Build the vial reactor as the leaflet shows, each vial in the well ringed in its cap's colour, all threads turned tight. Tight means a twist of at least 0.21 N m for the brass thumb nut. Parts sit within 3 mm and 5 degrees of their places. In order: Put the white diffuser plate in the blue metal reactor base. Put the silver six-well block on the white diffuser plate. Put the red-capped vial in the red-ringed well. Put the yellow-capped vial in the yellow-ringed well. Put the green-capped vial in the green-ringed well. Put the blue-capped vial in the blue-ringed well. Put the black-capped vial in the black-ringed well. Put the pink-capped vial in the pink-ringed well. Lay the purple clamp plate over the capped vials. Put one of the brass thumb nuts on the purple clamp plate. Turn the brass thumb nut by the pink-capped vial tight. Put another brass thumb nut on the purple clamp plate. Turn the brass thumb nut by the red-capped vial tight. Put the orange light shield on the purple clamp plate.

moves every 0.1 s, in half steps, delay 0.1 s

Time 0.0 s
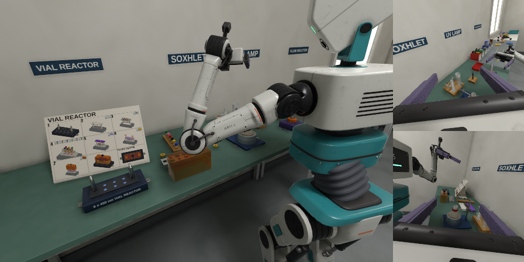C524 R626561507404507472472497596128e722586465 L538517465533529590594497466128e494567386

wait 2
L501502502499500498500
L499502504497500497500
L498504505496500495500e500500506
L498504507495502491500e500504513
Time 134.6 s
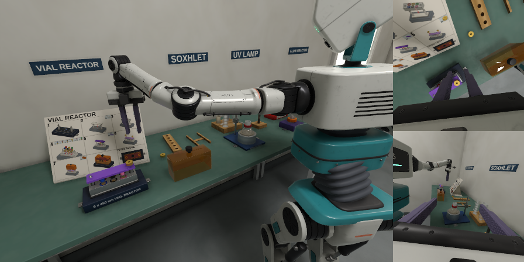C524 R642561504401507485485498599128e730587449 L431574427500600500600500508035e489535389

R500500500 L501500502 B491500435
R502500499 B491500430
B490501426
B490501423
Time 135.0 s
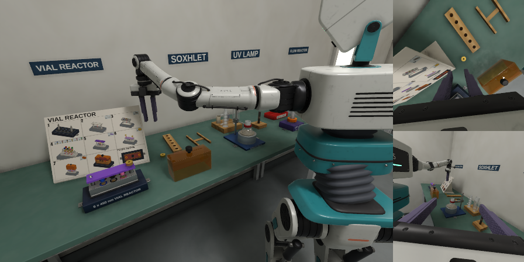C524 R664561495400507505505498600128e740587424 L442574462500600500599500487035e492535413

L498500501 B489501421
B489501420
B489501420
L500500500 B490501421
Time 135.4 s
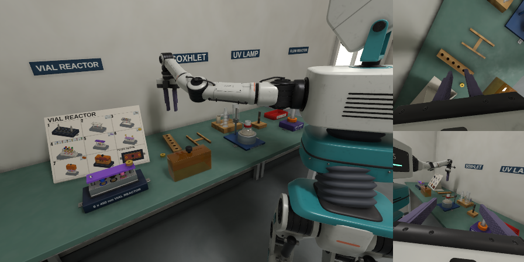C524 R688561478405507529529498596128e744587391 L465574500500600500593500464035e501535441

B490501423
L500500500 B490500426
B491500430
B492501435
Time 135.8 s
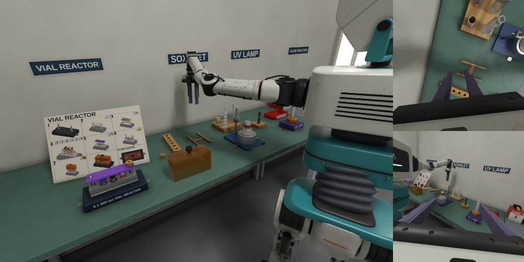C524 R707561457414507551551498586128e741587358 L495574531500600500582500443035e516535465

B492501441
L498502501 B493500447
L497500499 B494500454
R501500502 B495500462
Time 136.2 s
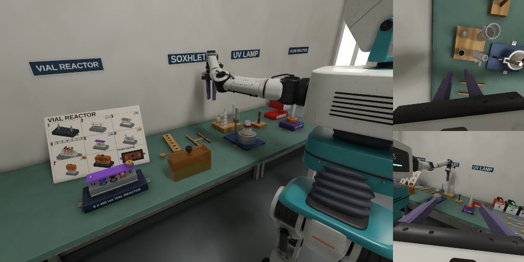C524 R718561437425507566566497575128e733587334 L524574549500600500570500428035e532535480

R499500503 L498500501 B496500470
L497500499 B497500479
B498500488
R499500503 L497500499 B499500497
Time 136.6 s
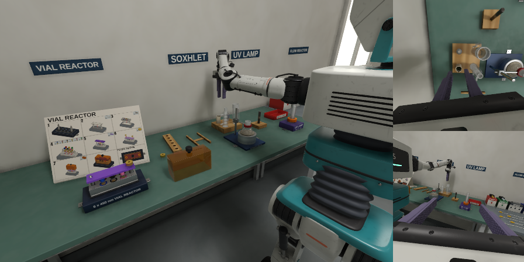C524 R722561427432507573573497569128e727587323 L539574557500600500562500422035e541535487

B497500508
B492500519
B486500531
L495500498499498498500 B480499542
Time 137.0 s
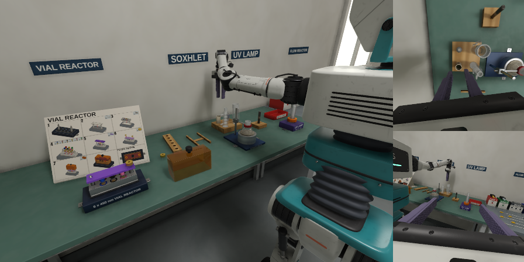C524 R720561428430507571571498570128e727587324 L534574554500600500564500423035e537535484

R498498501 L495500498 B476499552
B472499559
R498500501 L497500499 B469498566
L497500499 B467498571
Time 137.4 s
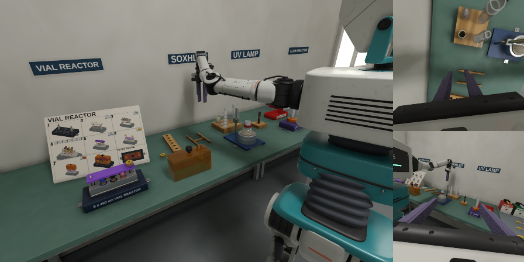C524 R703561436420507560560498580128e726587334 L500574531500600499576499435035e514535464

B466498575
B466497576
B466497575
B467498573
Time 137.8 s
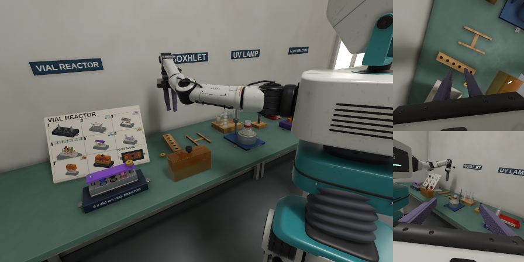C524 R675561442409507540540498592128e721587349 L456574489501600500588499453035e486535426

R500500500500500500500 B469498568
B472498562
B476498554
B480499545
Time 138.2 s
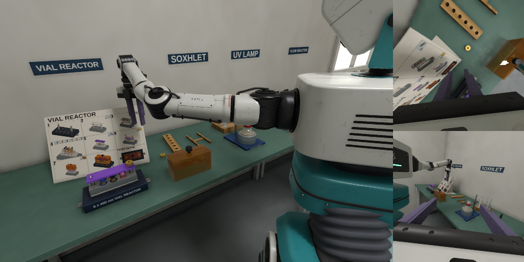C524 R650561442402507519519497598128e714587361 L426574442501600500596499473035e468535387

R503502501 L501500504 B484500535
B489500524
R503500501 B495500512
R504500501 L504500505
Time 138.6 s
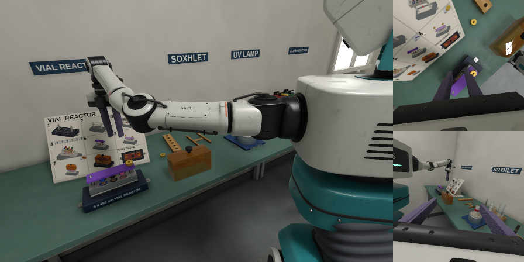C524 R636561440401507508508497600128e710587367 L414574415501600500599499484035e462535365

hold
hold
hold
L509510512500492500504
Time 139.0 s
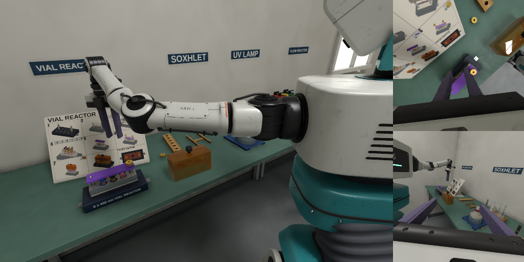C524 R636561440401507508508498600128e710587367 L414574415501600500599499485035e462535365

L520522525500484500500
L531534538500476500500
L538544546500468500500
L542548551500466500500
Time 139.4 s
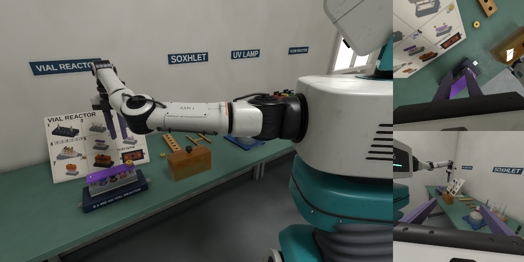C524 R636561440401507508508498600128e710587367 L418579419500600500600500496039e462535364

L542548553502464499500
L543548555502464499500
L541548555502464499500
L541550555502464499500
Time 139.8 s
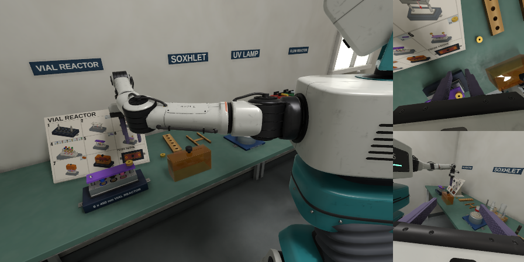C524 R636561440401507508508498600128e710587367 L427590431500600500597500523039e462536366

L542550553500464500500
L542550553500464500500
L541550553500464500500
L540550552502464499500
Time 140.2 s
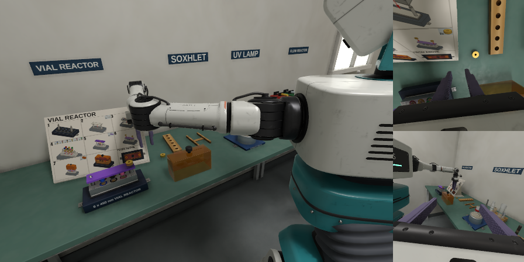C524 R636561440401507508508498600128e710587367 L436601443500600500587500549039e463538373

L539552550503464501500
L536554547501466502500
L531552540500470500500
L520544527500478500500
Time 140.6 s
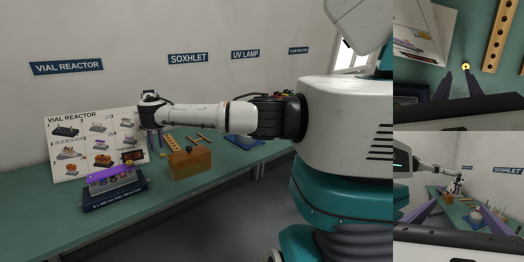C524 R636561440401507508508498600128e710587367 L445613454500600500571500570039e466541382

L509534514500484500500
L504518505
hold
hold
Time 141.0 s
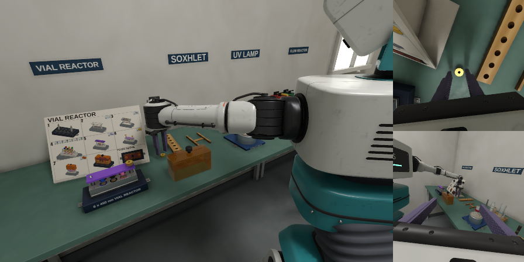C524 R636561440401507508508498600128e710587367 L448620458500600500561500579039e468544386

L500498500
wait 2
L501508502
L501518504
L503524501
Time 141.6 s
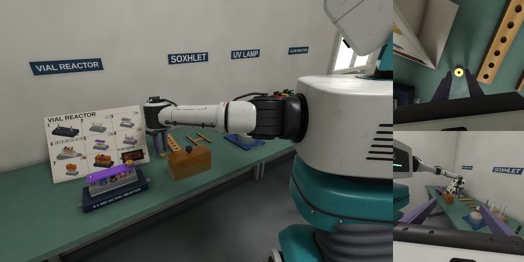C524 R636561440401507508508498600128e710587367 L448621458500600500562500579039e468544386

L500522500502500499492
L500516500
L500510500
hold
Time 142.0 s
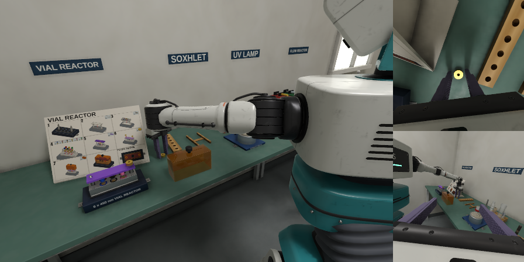C524 R636561440401507508508498600128e710587367 L448625458500600501562499579039e468545386

L500500500498500501492
hold
L500500500500500500492
hold
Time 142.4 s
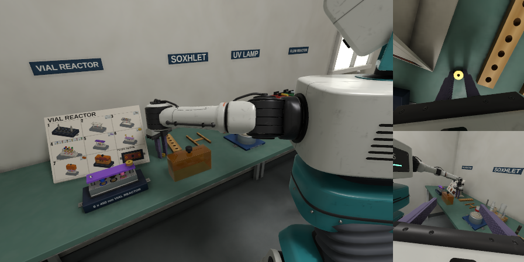C524 R636561440401507508508498600128e710587367 L448626458500600500562500579027e468545387

hold
hold
L499478498500494500500
L496454495500486500500
L488434483500476500500
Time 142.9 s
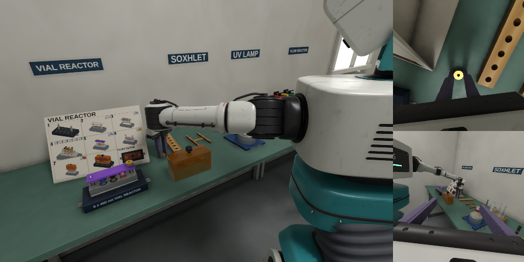C524 R636561440401507508508498600128e710587367 L448624458500600500560500580027e468544386

L478426468500468500500
L465432451500464500500
L457444439500462500500
L454454432500462500500
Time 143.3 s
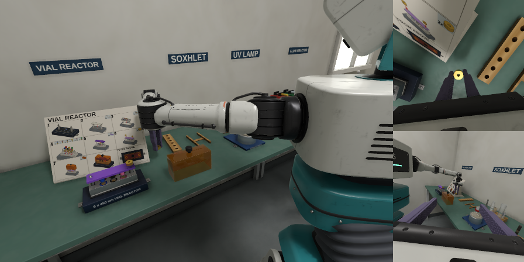C524 R636561440401507508508498600128e710587367 L443609451500600501541499591027e465540379

L451462428500464500500
L448470425499464498500
L448476425499462498500e492492448
L447480424498462501500e495496451
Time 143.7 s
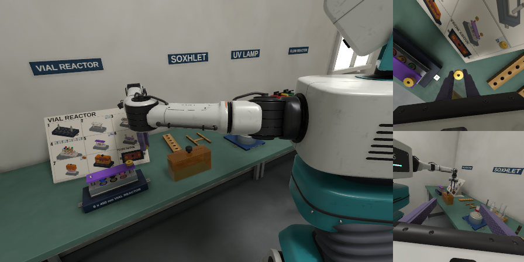C524 R636561440401507508508498600128e710587367 L432600436500600501513499599027e462536366

L447482424498462501500
L445484424500462500500
L444486422500464500500
L446488422498464501500
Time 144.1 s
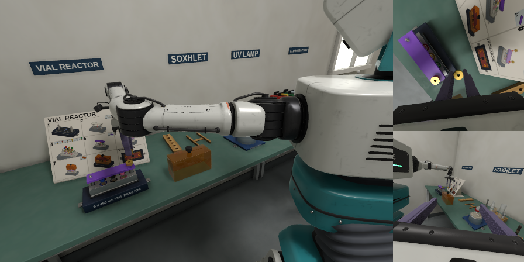C524 R636561440401507508508498600128e710587367 L420596419500600501483499599027e461534355

L447488424498462501500
L447488424501462502500e502502470
L444492422501462502500
L445498424500464500500
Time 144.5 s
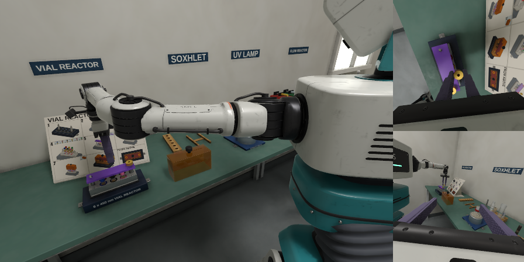C524 R636561440401507508508498600128e710587367 L409594401499600501456499590027e462533348

L451502430498468501500
L465510451499476503500
L479518471499484503500
L491514488
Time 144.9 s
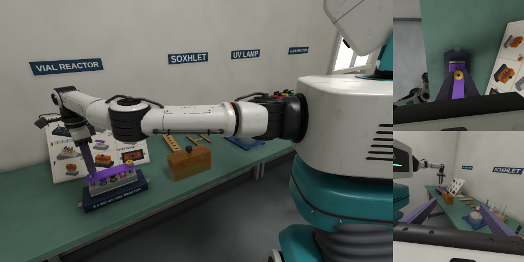C524 R636561440401507508508498600128e710587367 L398594387499600501436499577027e462532346

L497504499500498500500
hold
hold
L503504501499500498500
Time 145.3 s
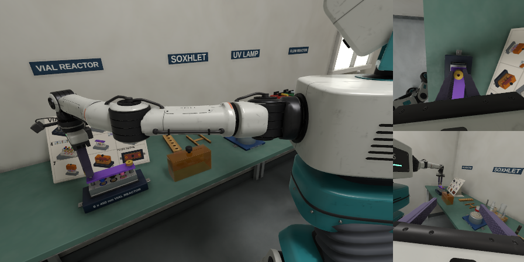C524 R636561440401507508508498600128e710587367 L397596385499600500433499574027e462533346

L502510499
L500512500
L500510500502500499500
hold
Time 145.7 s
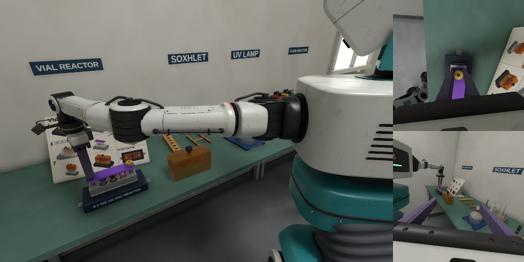C524 R636561440401507508508498600128e710587367 L397598385500600500433500574027e462533346

hold
L500502500500542500500
L500502500500586500500
L500502500500600500500e499506503
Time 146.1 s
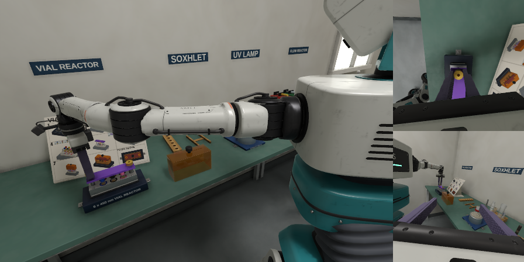C524 R636561440401507508508498600128e710587367 L397598385500600501443499582027e462533346

L500502500500600500500
L500502500500602500500
L502502499500602500500
L502502499500600500500
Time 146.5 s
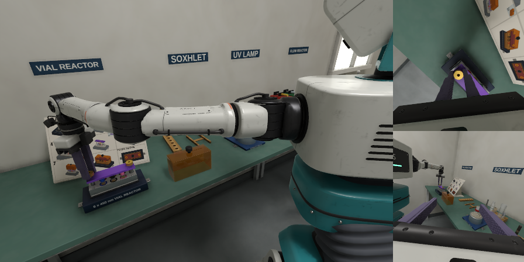C524 R636561440401507508508498600128e710587367 L397598385500600501515499599027e462534347

L502502499500602500500e499506498
L502502499502602499500
L502502499502600499500
L502502499500600500500
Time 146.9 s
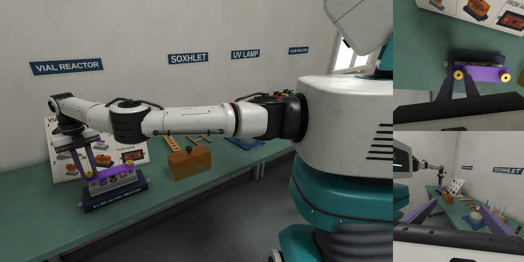C524 R636561440401507508508497600128e710587367 L397598385500600501579499561027e462534347

L502502499499602498500
L502502499499602498500e497506510
L502502499500600500500
L502502499500600500500
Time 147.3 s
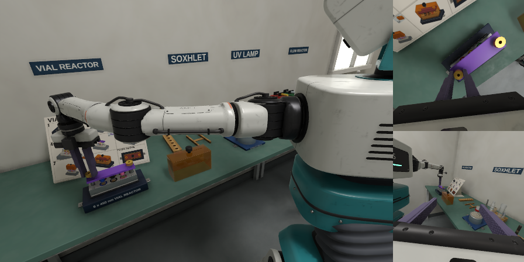C524 R636561440401507508508498600128e710587367 L397598385501600500599499489027e462534347

L502500499500602500500
L502500499499602498500
L502500499500600500500e497506503
L502500499500600500500
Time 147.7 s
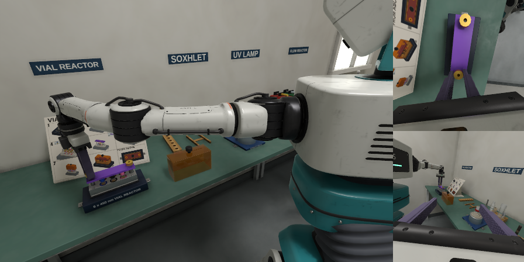C524 R636561440401507508508498600128e710587367 L397599385501600500564499423027e462534347

L502500499500600500500
L500500500500600500500
L500500500500594500510
L500500500500558500508
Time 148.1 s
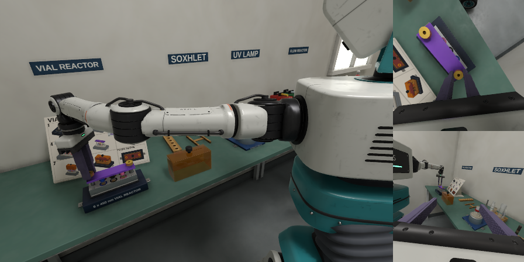C524 R636560440401507508508497600128e710587367 L397599385500600500493500400027e462534347

L500500500500520500500
hold
L500500500500492500500
L500500500499454498500
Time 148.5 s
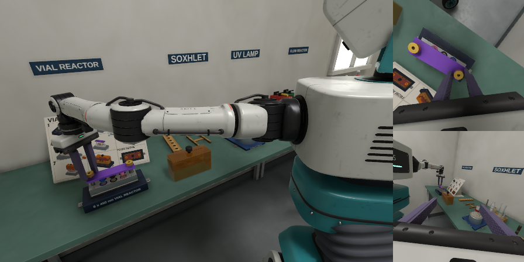C524 R636561440401507508508498600128e710587367 L397599385500600500467500406035e462534347

L500500500499416498500e499508504
L500500500500400500500
L500502500500396500500
L501500497498394501500
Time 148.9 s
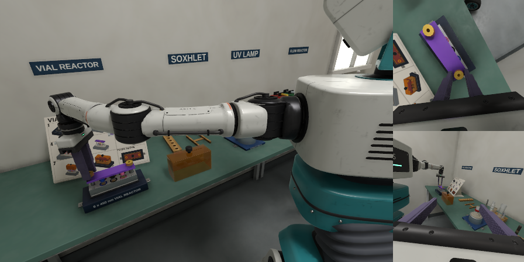C524 R636560440401507508508497600128e710587367 L397599386501600500519500402035e462534348

L501500502498394501500
L500500500500396500500e498502501
L500500500500396500500
L500500500500396500500
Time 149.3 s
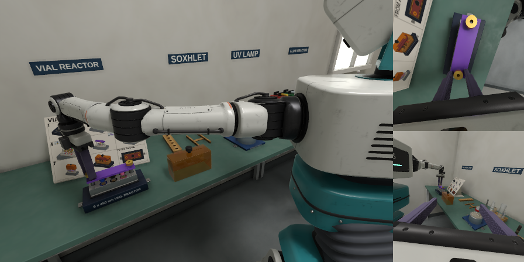C524 R636561440401507508508498600128e710587367 L397599385501600500584499446035e462534348

L500500500500396500500e499502498
L500500500500394500500
L500500500500394500500
L500500500500396500500
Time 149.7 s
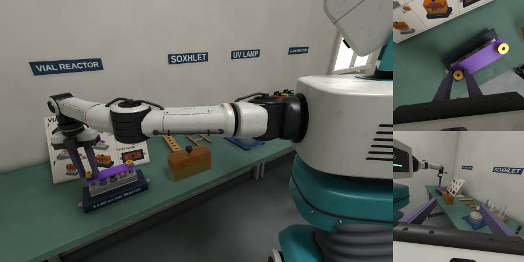C524 R636561440401507508508498600128e710587367 L397599385501600501597499523035e462534347

L500500500500396500500e497504499
L500500500498396501500
L501500502500396500500
L500500500500394500500
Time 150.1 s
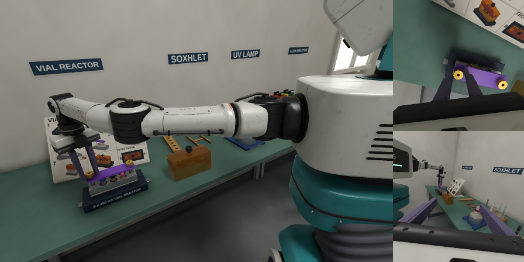C524 R636561440401507508508497600128e710587367 L397599385500600501552499586035e462534346

L500500500499394498500e499500504
L498500501499396498500
L498500501500396500500
L500500500498396501500e502506495
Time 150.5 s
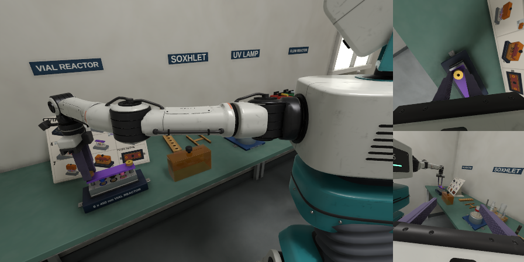C524 R636561440401507508508498600128e710587367 L397599385501600501474499597035e462533347

L501500497498396501500
L501500502500396500500
L500500500499394498500
L500500500499394498500
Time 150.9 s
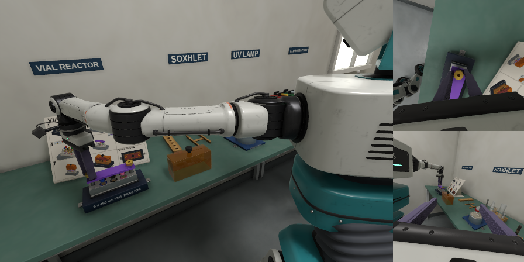C524 R636561440401507508508497600128e710587367 L397599385500600500413500549035e462534346

L500500500500396500500
L500500500498396501500e502504499
L500500500500402500492
L501500502500436500500
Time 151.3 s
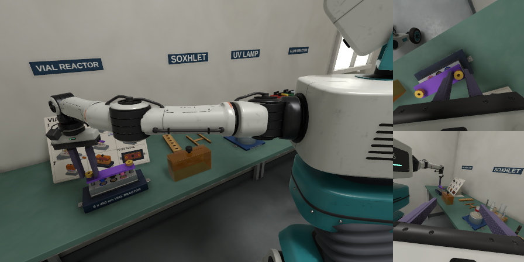C524 R636561440401507508508498600128e710587367 L397599385500600500404500472035e462533347

L499500498500474500500
L500500500500494500500
hold
L500500500500500500492
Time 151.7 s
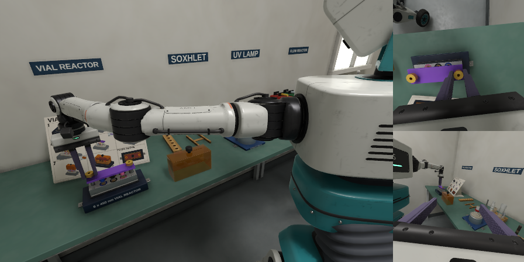C524 R636561440401507508508498600128e710587367 L397599385500600500417500445027e462533347

hold
hold
hold
L500500500500544500500
L500500500500590500500
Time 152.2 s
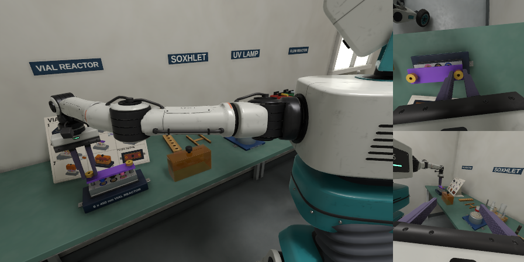C524 R636561440401507508508498600128e710587367 L397599385500600500414500448027e462533347

L500500500500604500500e498504501
L500500500500604500500
L500500500502606499500
L500500500500606500500
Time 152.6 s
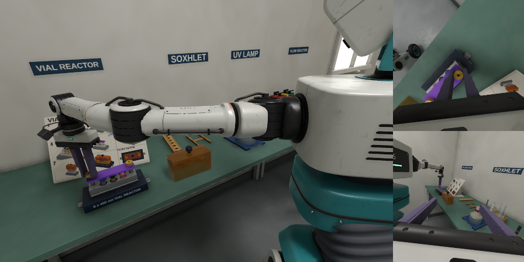C524 R636561440401507508508497600128e710587367 L397599385500600500403500524027e462533347

L500500500500604500500e500502500
L500500500502606499500
L500500500500606500500
L500500500500606500500e502504499
